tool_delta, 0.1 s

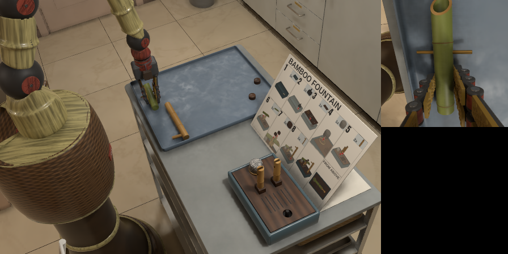R -284 1105 1237, -1 100 -1, 95 1 32, 26. Base. Camera 1135, -8 72 69, 99 12 0

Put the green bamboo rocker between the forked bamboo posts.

R500500492500500500492 B500500500
